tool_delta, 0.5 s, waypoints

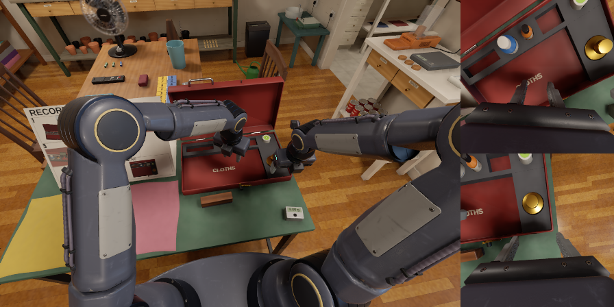R 188 577 389, -3 97 23, 100 0 10, 78. L 6 583 449, 2 99 16, 90 5 -43, 40. Base. Head -9 52. Camera 674, 0 78 62, 100 0 0

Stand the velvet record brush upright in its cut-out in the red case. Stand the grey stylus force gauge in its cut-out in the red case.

R421507490497496510500 L419516488492491563500 B500500500 E499500
